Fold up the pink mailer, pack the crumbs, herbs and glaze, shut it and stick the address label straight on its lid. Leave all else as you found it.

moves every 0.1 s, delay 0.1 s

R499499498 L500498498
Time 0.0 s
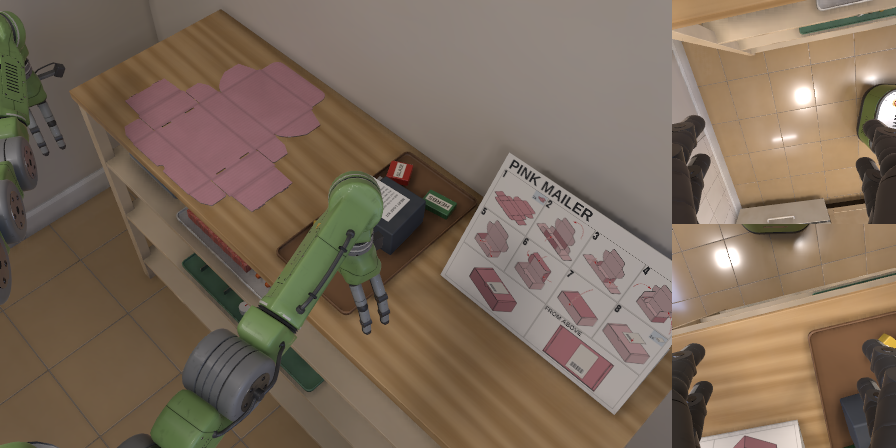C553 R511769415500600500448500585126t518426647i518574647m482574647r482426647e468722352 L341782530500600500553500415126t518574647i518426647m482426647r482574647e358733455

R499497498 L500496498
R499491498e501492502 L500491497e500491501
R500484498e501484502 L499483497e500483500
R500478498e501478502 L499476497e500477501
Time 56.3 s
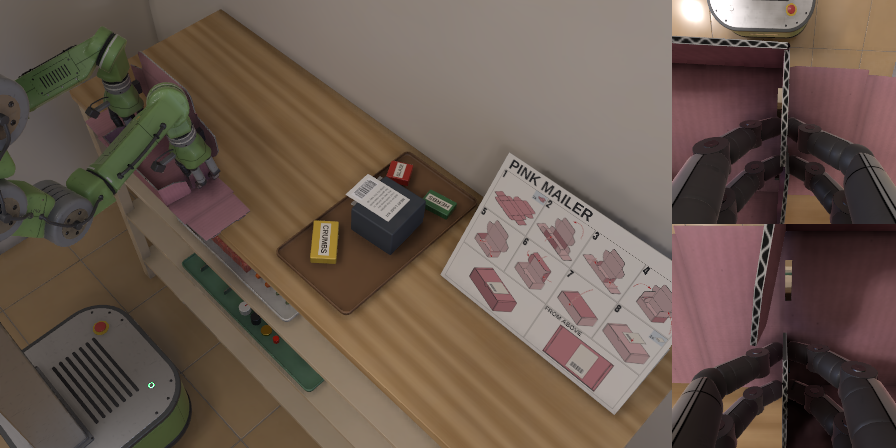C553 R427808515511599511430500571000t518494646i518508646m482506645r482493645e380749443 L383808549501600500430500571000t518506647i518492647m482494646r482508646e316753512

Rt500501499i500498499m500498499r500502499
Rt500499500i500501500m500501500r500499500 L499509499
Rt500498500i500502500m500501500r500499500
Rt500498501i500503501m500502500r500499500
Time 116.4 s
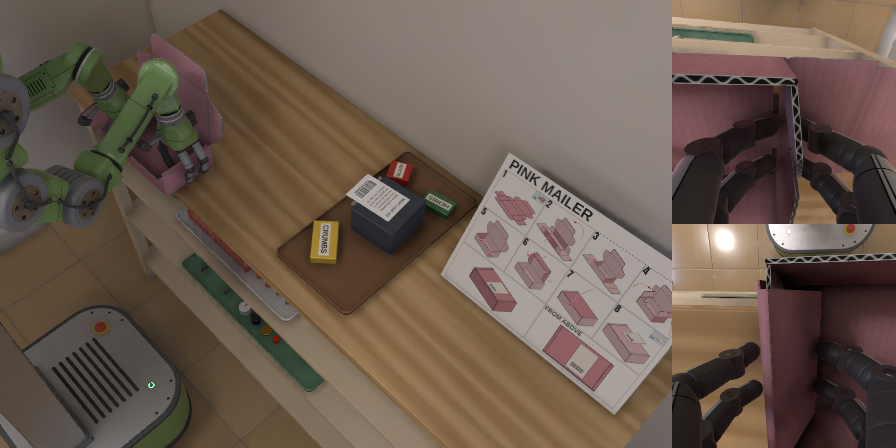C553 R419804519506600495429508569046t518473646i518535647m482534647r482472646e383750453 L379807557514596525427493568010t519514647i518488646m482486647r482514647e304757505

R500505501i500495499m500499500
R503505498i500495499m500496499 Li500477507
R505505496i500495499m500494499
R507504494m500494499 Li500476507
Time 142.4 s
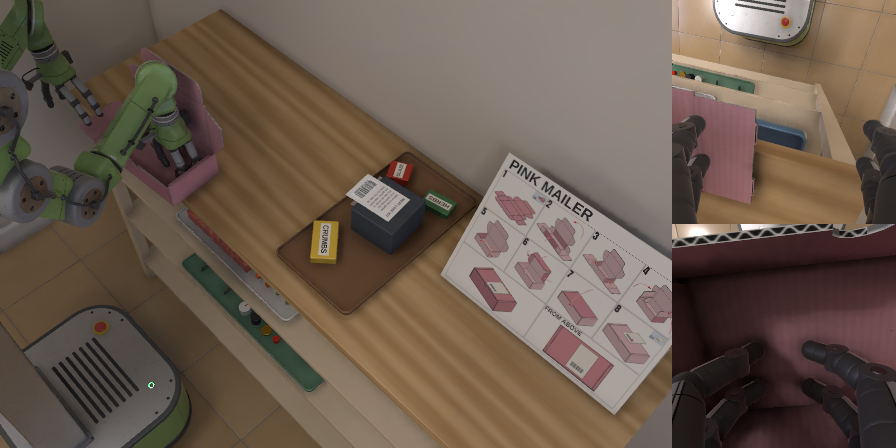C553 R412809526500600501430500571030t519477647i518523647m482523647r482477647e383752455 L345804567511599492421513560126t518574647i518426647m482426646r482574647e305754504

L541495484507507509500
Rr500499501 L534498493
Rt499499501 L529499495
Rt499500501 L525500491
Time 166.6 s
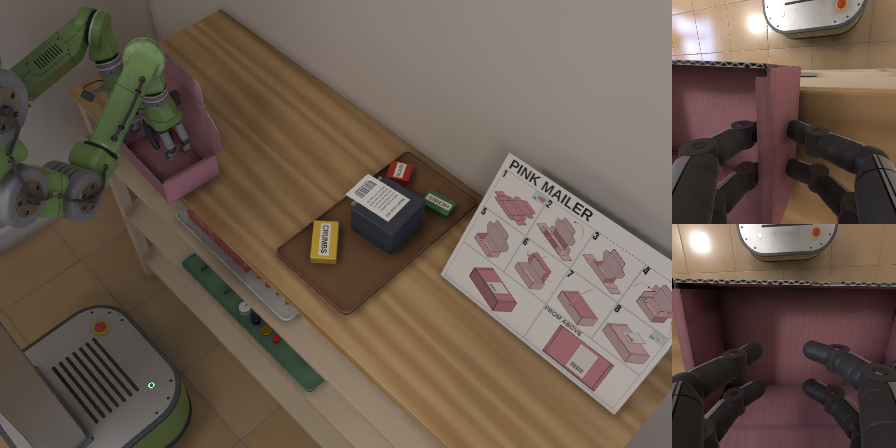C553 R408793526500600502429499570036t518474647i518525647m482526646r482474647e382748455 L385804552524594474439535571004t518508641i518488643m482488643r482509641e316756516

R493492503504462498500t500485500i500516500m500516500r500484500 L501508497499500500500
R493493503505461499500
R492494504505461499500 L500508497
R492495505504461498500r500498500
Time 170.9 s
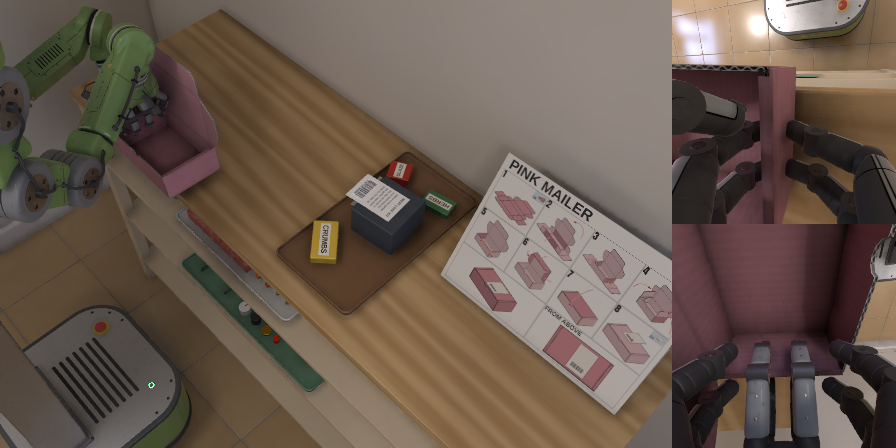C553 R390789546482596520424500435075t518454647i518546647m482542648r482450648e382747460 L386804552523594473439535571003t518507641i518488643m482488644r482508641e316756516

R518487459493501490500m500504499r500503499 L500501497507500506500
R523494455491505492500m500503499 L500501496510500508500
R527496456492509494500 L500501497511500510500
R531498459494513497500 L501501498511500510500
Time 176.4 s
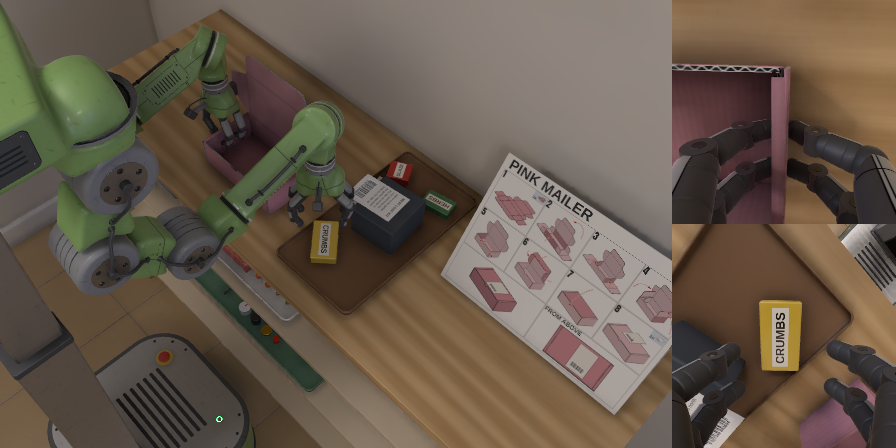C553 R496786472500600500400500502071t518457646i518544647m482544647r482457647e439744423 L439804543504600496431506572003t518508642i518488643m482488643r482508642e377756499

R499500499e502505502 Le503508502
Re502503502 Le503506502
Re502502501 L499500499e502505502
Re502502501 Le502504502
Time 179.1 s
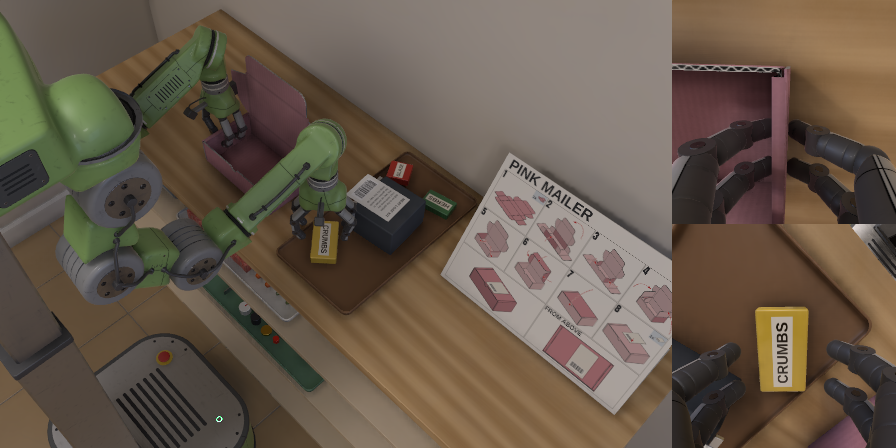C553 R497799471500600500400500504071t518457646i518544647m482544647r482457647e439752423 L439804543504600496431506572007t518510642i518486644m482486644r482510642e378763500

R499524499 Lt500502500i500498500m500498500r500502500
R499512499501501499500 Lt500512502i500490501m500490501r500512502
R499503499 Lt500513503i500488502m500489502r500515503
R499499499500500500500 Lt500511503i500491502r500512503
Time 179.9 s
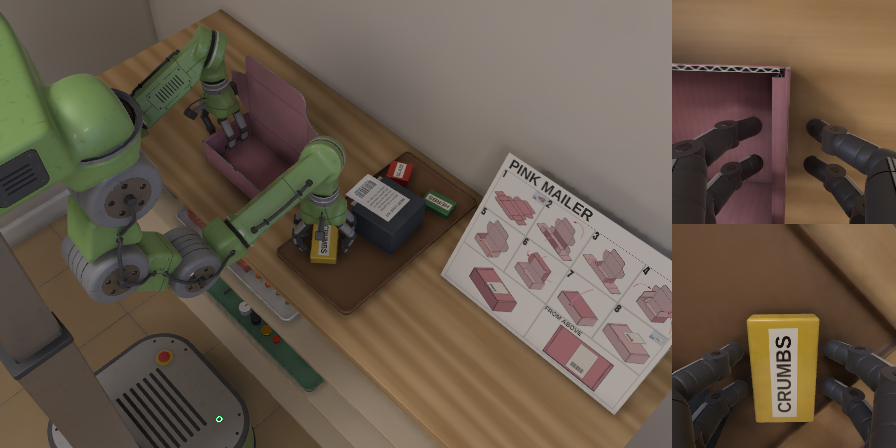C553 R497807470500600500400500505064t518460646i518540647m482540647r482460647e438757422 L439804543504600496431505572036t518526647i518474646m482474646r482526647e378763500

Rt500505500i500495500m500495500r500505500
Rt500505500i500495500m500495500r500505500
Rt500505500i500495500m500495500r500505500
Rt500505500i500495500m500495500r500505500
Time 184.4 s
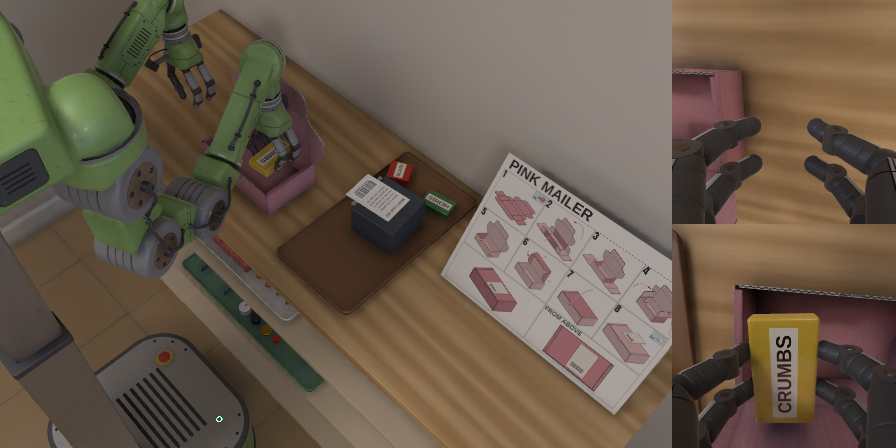C553 R468786514500600499426501567049t518468646i518533646m482533646r482467646e440750448 L422784558512598488432517571038t518527647i518473646m482473646r482527647e373749506

R498499503
Re498484493
hold
R500499498501500500500
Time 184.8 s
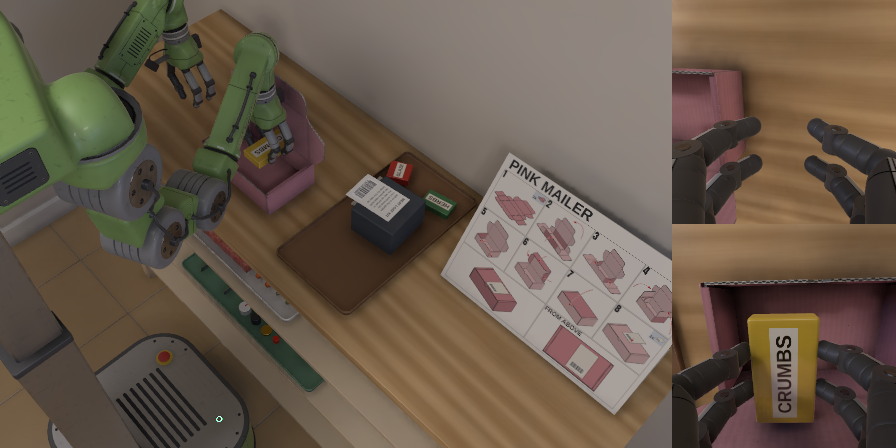C553 R466786518500600499431501572049t518468646i518533646m482533646r482467646e440750451 L422784558512598488432517571038t518527647i518473646m482473646r482527647e373749506

hold
R500508500
R500522500
R500533500e499513496
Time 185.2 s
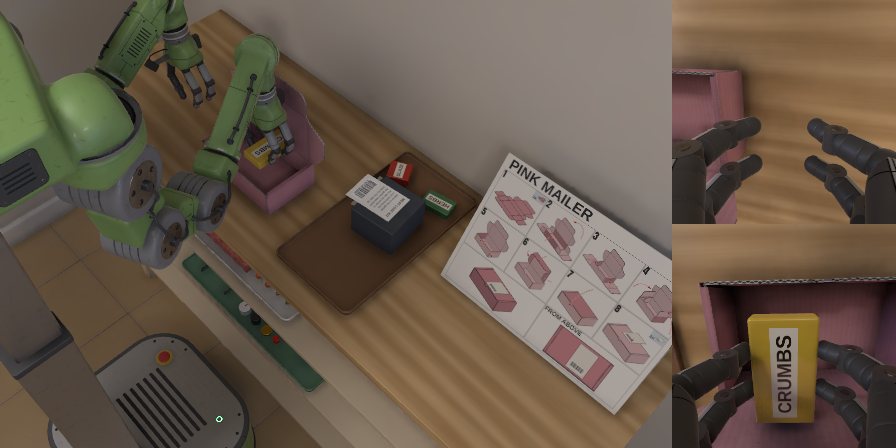C553 R466787518500600500431500572049t518468646i518533646m482533646r482467646e440752451 L422784558512598488432517571038t518527647i518473646m482473646r482527647e373749506

R500538500
R499536499
R499528498
R500518498t500505499i500493499m500494499r500507499
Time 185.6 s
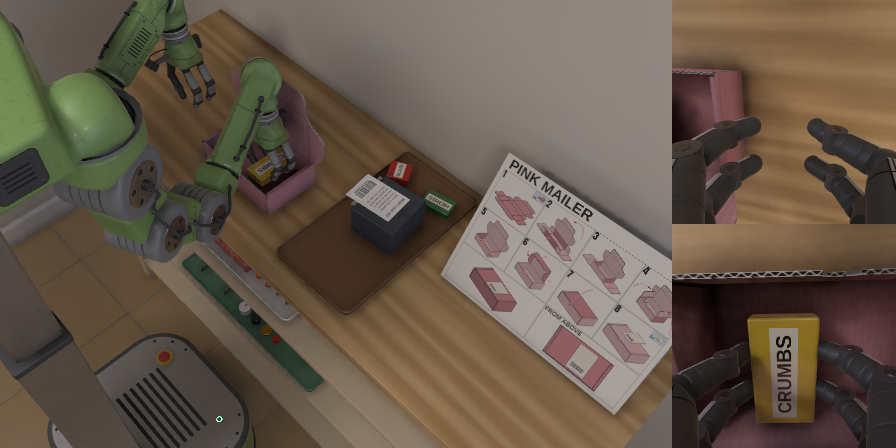C553 R466803519500600499431501572049t518468646i518533646m482533646r482467646e439757449 L422784558512598488432517571038t518527647i518473646m482473646r482527647e373749506

R500507499t500501500i500499500m500499500r500501500
Rt500499500i500501500m500501500r500499500
Rt500498500i500502500m500501500r500498500
Rt500498500i500502500m500502500r500498500
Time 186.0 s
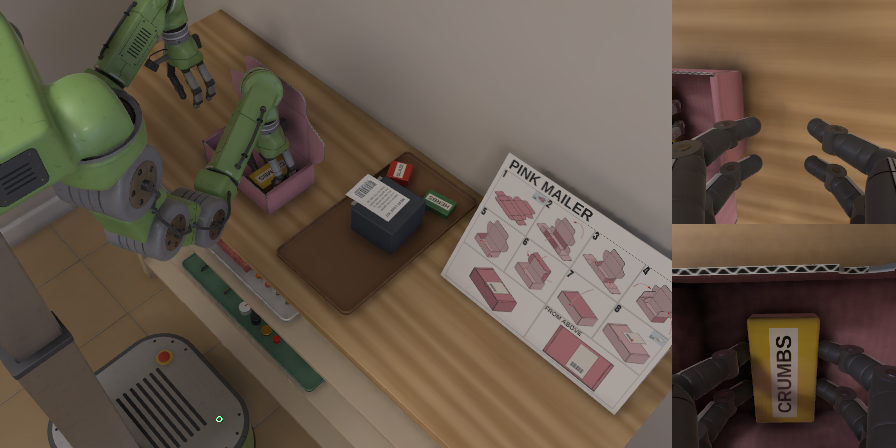C553 R466808519500600500431500572053t518466647i518535646m482534646r482466647e439759448 L422784558512598488432517571038t518527647i518473646m482473646r482527647e373749506

Rt500498500i500503500m500503500r500498500
Rt500496500i500504500m500504500r500496500
Ri500503500
hold
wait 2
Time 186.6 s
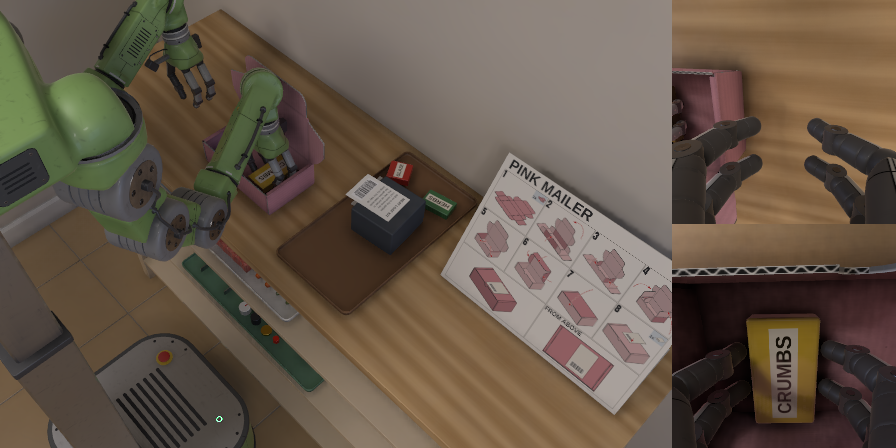C553 R466808519500600500431500572062t518461647i518539646m482539646r482461647e439759447 L422784558512598488432517571038t518527647i518473646m482473646r482527647e373749506

hold
hold
hold
R500499498
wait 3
R500482499
R500464498
R501452498
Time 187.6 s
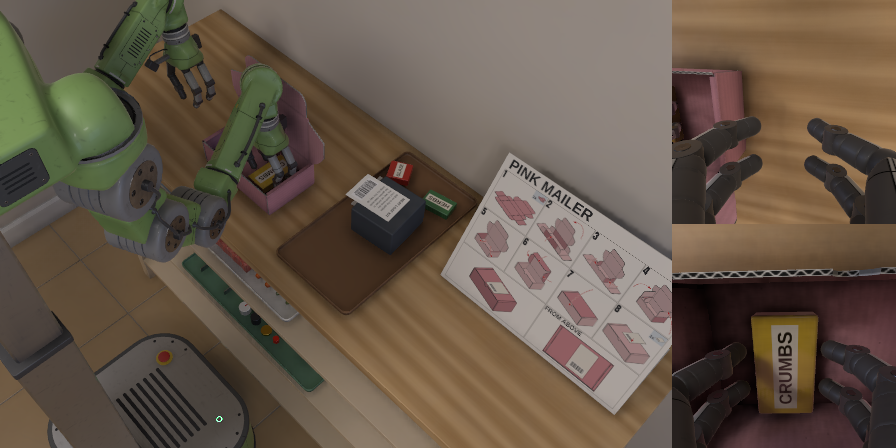C553 R466803519501600500431500572062t518461647i518539646m482539646r482461647e439758448 L422784558512598488432517571038t518527647i518473646m482473646r482527647e373749506

R503450494
R511459480501496499500
R520473465503492498500
R526484455504490498500
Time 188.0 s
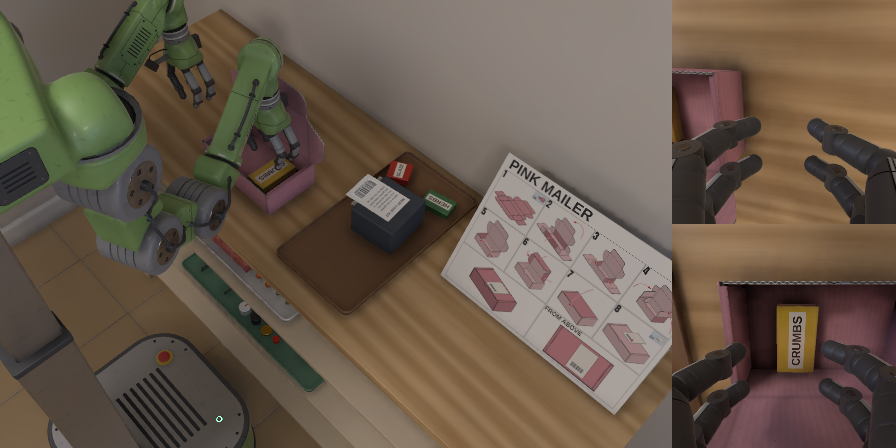C553 R470784513502600502428500569062t518461647i518539646m482539646r482461647e440752448 L422784558512598487432518571038t518527647i518473646m482473646r482527647e373749506

R529490451504490498500
R530492451504490497500
R531493455504489497500
R538494463504488496500
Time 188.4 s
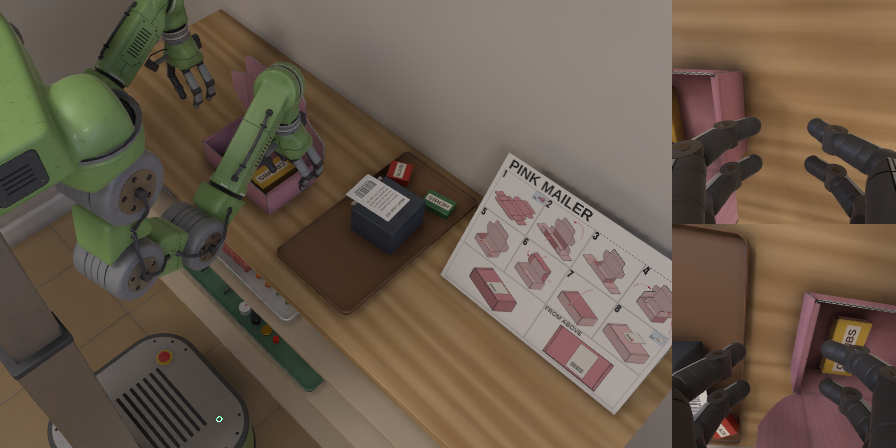C553 R481780496504600509419498559062t518461647i518539646m482539646r482461647e440752433 L422784557512598488432517571038t518527647i518473646m482473646r482527647e373749506

R545495475504487496500
R550496494505488496500
R550499510505489496500
R549500521505489496500
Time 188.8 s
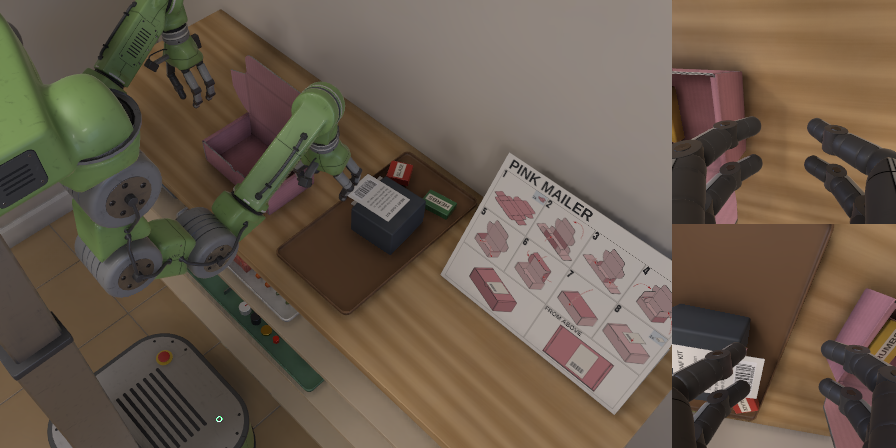C553 R503778487506598519409498541062t518461647i518539646m482539646r482461647e445753429 L422784558512598488432517571038t518527647i518473646m482473646r482527647e373749506

R546500527504490496500i500499500r500501500
R543500531503494497500
R540500534
R538501538
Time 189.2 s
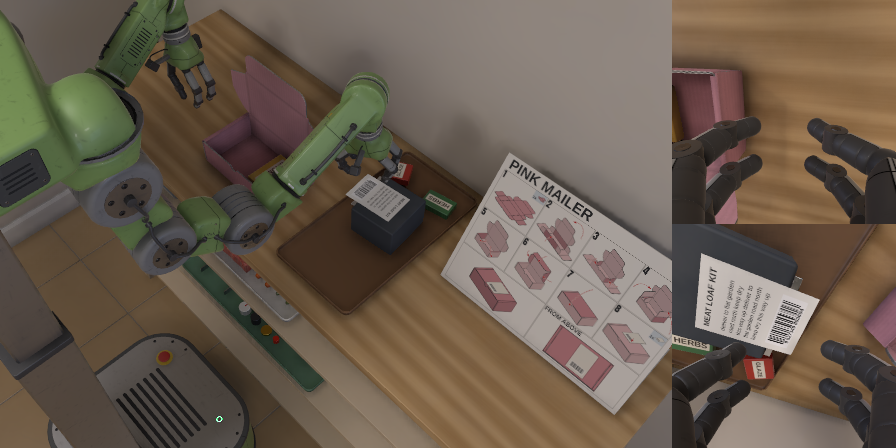C553 R523779500507597524404499530061t518461647i518539646m482539646r482462647e461749439 L422784558512598488432517571038t518527647i518473646m482473646r482527647e373749506

R535501539501500499500
R529501535
R522501528
R511500515
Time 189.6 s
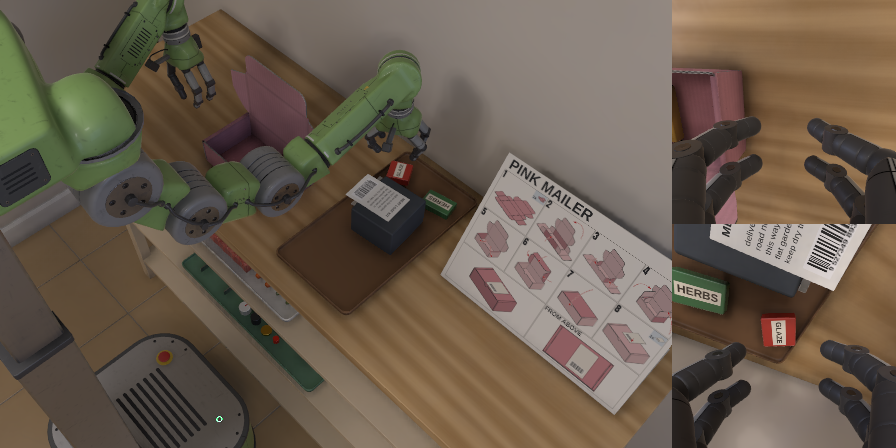C553 R537780515506597524404499529061t518461647i518538646m482539646r482462647e474737451 L422784558512598488432517571038t518527647i518473646m482473646r482527647e373749506

R502499504
hold
hold
hold
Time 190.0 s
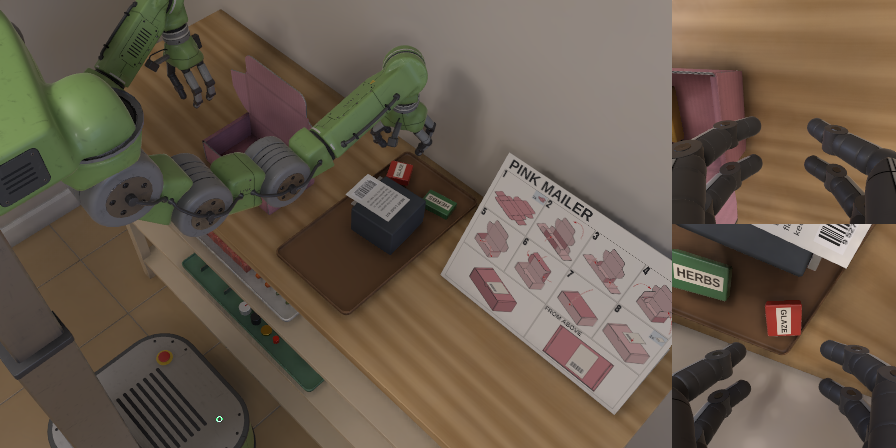C553 R539780518507597525404500529061t518461647i518538646m482539646r482462647e476734454 L422784558512598488432517571038t518527647i518473646m482473646r482527647e372749505

hold
R499500501
R499500501
hold
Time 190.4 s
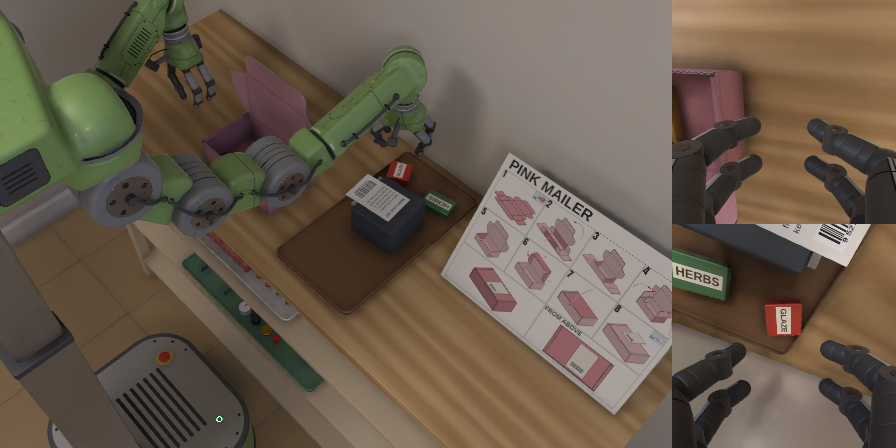C553 R539780518507597525404500529061t518461647i518538646m482539646r482462647e476734454 L422784558512598488432517571038t518527647i518473646m482473646r482527647e373749506

R498499499
hold
hold
R499501499 L499502499
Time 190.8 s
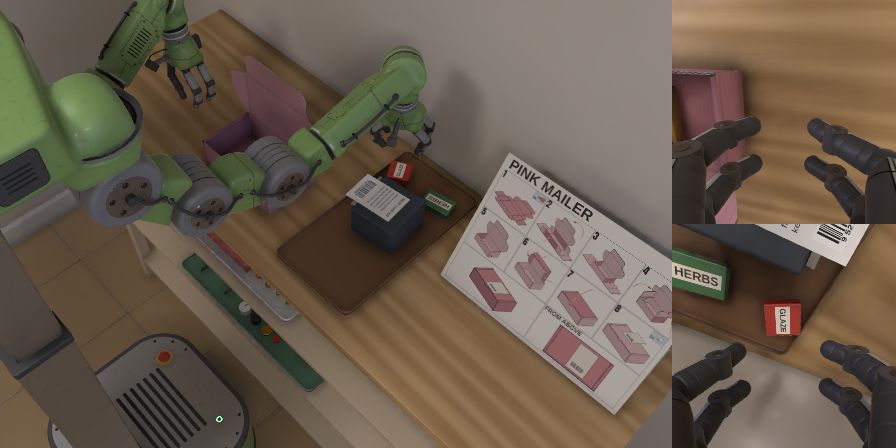C553 R539780518507597525404500530061t518461647i518538646m482539646r482462647e476734454 L422784558512598488432517571038t518527647i518473646m482473646r482527647e373749506

R499508499e501507501 L499508499e501506501
R499514499e501514501 L499513499e501513501
R499515499e501516501 L500515499e502516502
R500509499e501510501 L500510500e502511502
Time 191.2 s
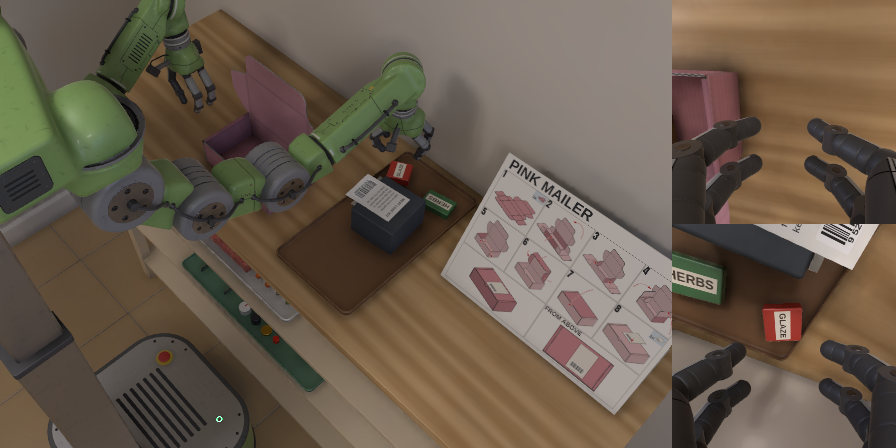C553 R539784518507597525404500530061t518461647i518538646m482539646r482462647e476737454 L422788557512598488432517571038t518527647i518473646m482473646r482527647e372752505

hold
hold
hold
hold
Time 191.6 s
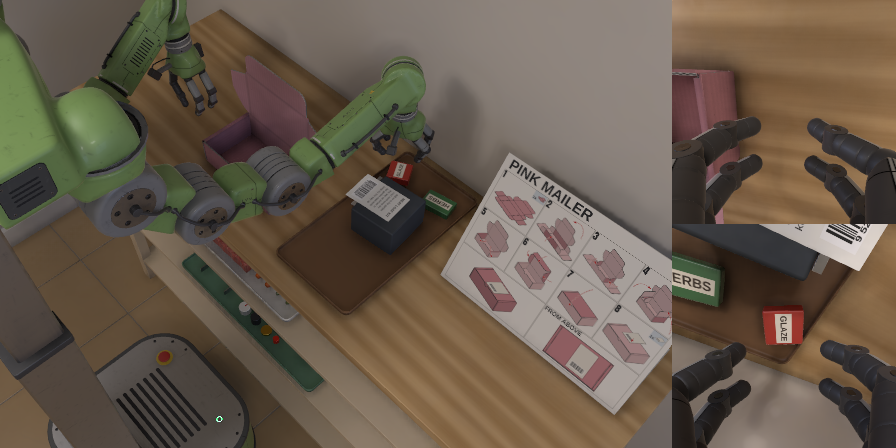C553 R539786518507597525404500530061t518461647i518538646m482539646r482462647e476740454 L422791558512598488432517571038t518527647i518473646m482473646r482527647e372755505

hold
R499513501
R499528502
R499535501500499499500
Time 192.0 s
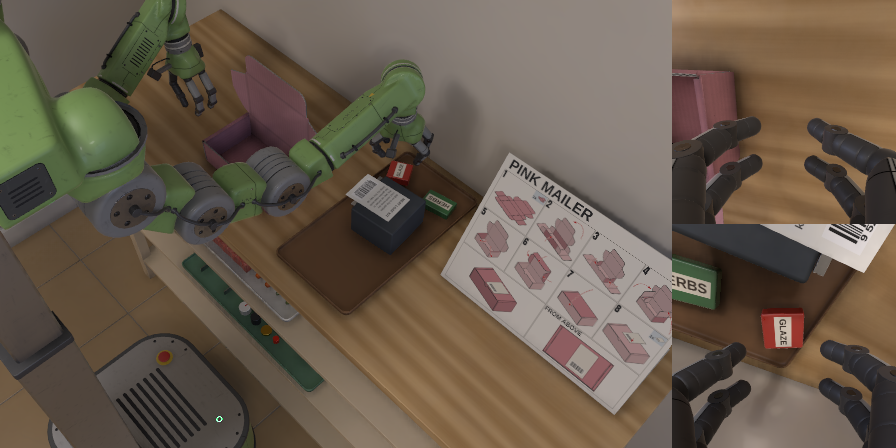C553 R539791519507597524404500529061t518461647i518538646m482539646r482462647e476741454 L422791558512598488432517571038t518527647i518473646m482473646r482527647e372755505

R499534500
R498530499
R499522499
R499511499
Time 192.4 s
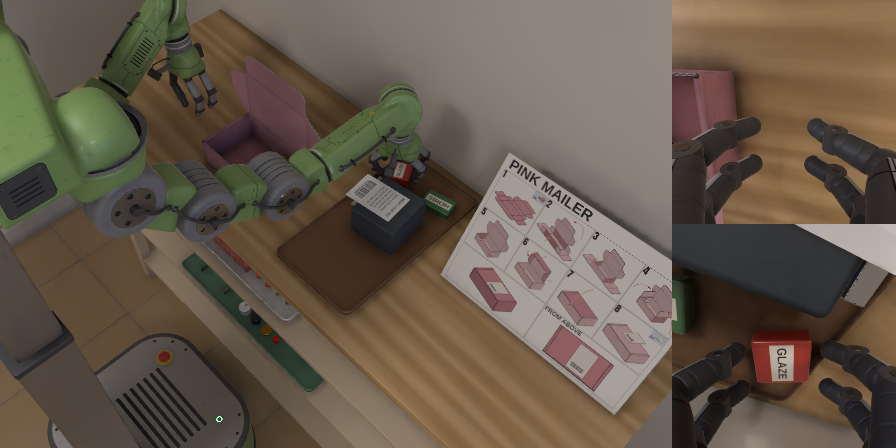C553 R539805519507597524404500529061t518461647i518538646m482539646r482462647e475744454 L422791558512598488432517571038t518527647i518473646m482473646r482527647e372755505

R499502499
hold
Rt500503500i500497500m500497500r500503500
Rt500505500i500495500m500495500r500505500
Rt500505500i500495500r500505500
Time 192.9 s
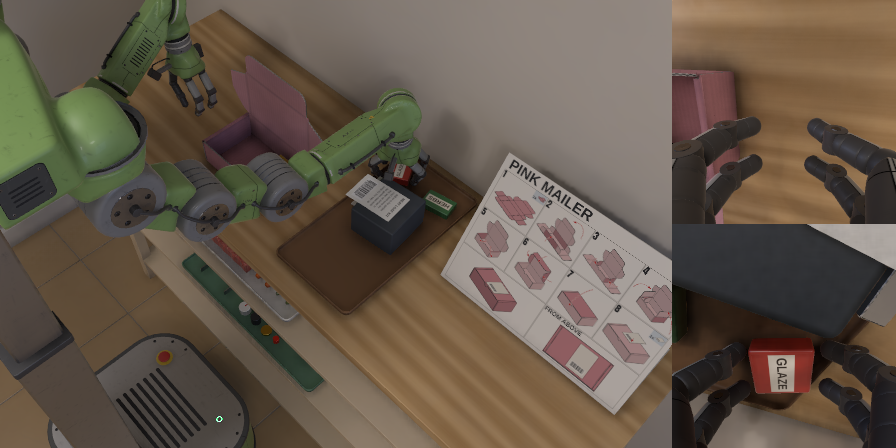C553 R539807519508597525404500529060t518462647i518538646m482538646r482462647e475744453 L422791558512598488432517571038t518527647i518473646m482473646r482527647e372755505

Rt500505500i500495500m500495500r500505500
Rt500505500i500495500m500495500r500505500
Rt500500499i500495500m500495500r500499500
Rt500501500i500499500m500499500r500501500 L499499499
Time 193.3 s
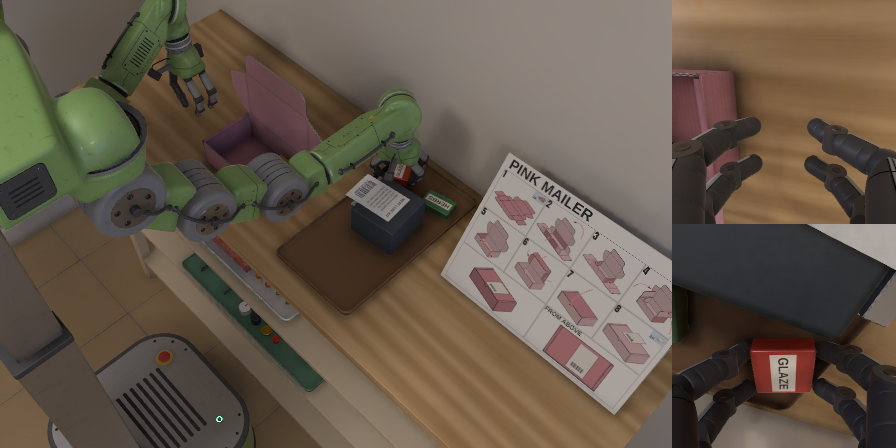C553 R539807519508597525404501529049t518467647i518533647m482532647r482467647e475744453 L422791558512598488432517571038t518527647i518473646m482473646r482527647e372755505

Rt500505499i500495499m500495499r500507499
Rt500510499i500490498m500491498r500513498
Rt500511498i500486497m500487497r500516497
hold
Rm500487497
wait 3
R499482499
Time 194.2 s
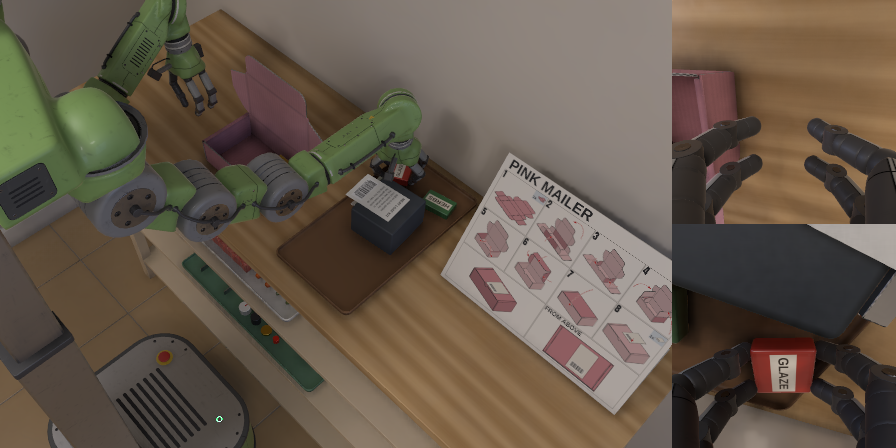C553 R539807519508597525404501529047t518468647i518531647m482531646r482468647e475744453 L422791558512598488432517571038t518527647i518473646m482473646r482527647e372755505

R499463499
R498450499500502500500
R494448496500504500500
R482459486500506500500
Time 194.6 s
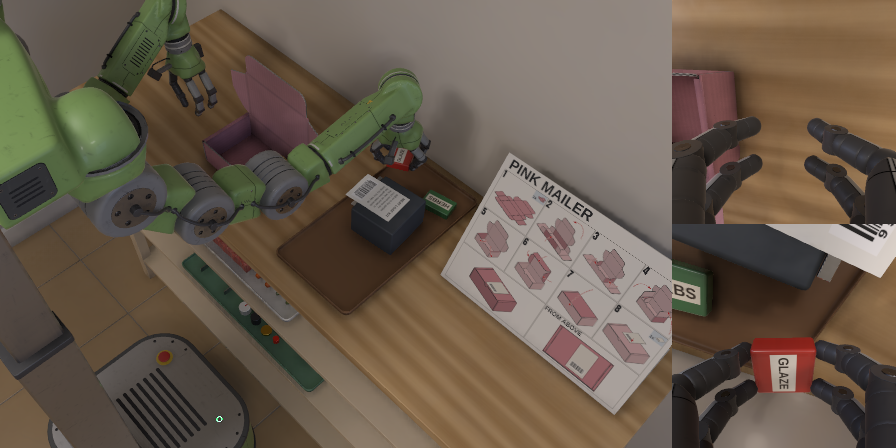C553 R539791519509597525405501531047t518468647i518532647m482531646r482468647e475743454 L422791558512598488432517571038t518527647i518473646m482473646r482527647e372755505

R468476475500507501500
R460489468500507501500
R457496465500506501500
R455501465499506501500
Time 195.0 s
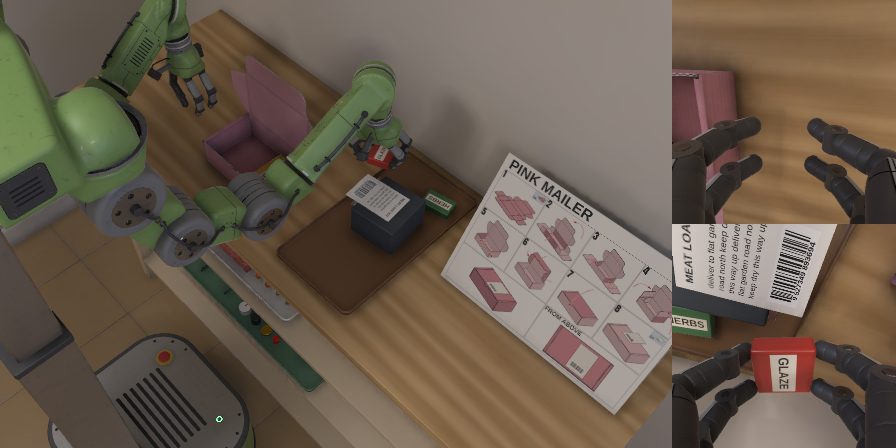C553 R525782508511596524408501540047t518468647i518532647m482531646r482468647e466750447 L422791558512598488432517571038t518527647i518473646m482473646r482527647e372755505

R455501466499506501500
R455501467499506501500
R453502469499506501500
R450502480499507501500
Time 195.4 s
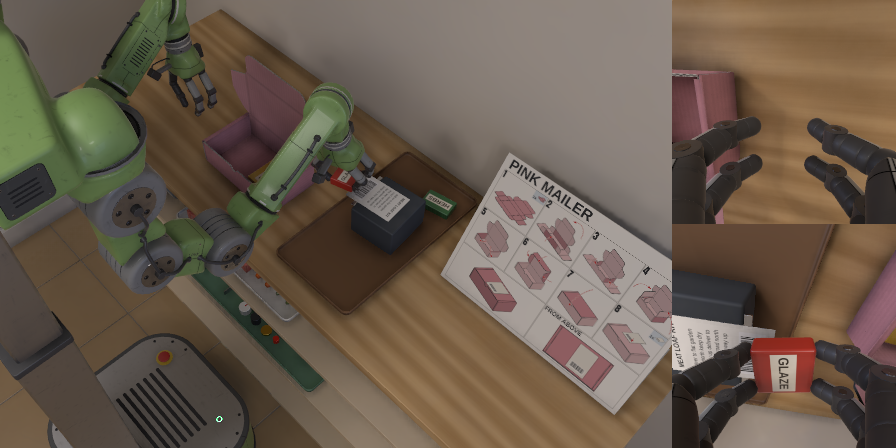C553 R506783493513596523413501549047t518468647i518532647m482531646r482468647e451760435 L422791558512598488432517571038t518527647i518473646m482473646r482527647e373755506

R448502494500508501500
R451502513500507501500
R456502529499507501500
R461502539499507501500
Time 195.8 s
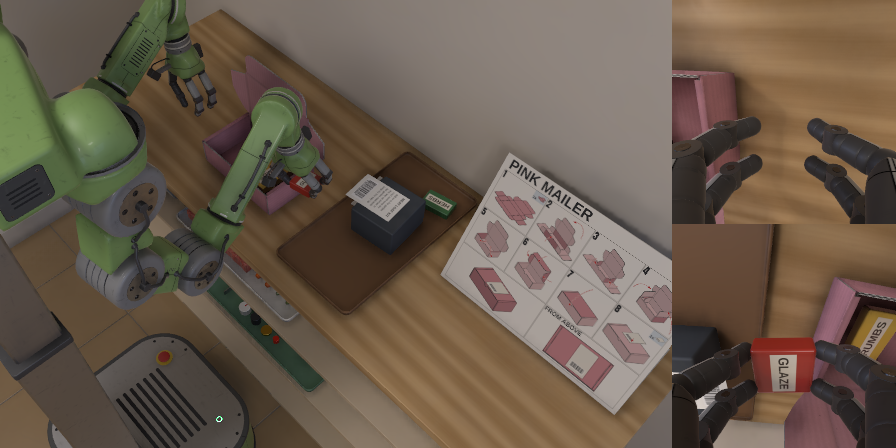C553 R485784494516596521418500558047t518468647i518532647m482531646r482468647e437764427 L422790557512598488432517571038t518527647i518473646m482473646r482527647e373755506

R463501542500506500500
R464501542500505500500
R465500542501506501500
R464500541501506501500
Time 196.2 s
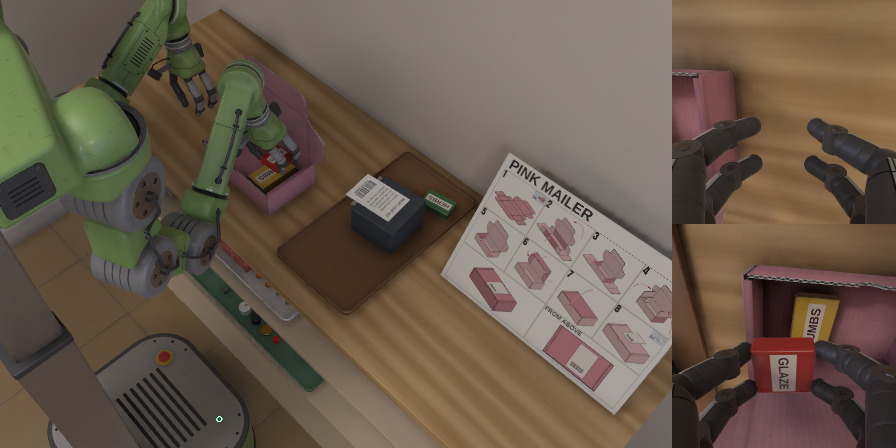C553 R469785512518597518424501565047t518468647i518532647m482531646r482468647e435764437 L422791558512598488432517571038t518527647i518473646m482473646r482527647e373755506

R465500540501505500500
R471500535501504500500
R478500527501504501500
R487500514
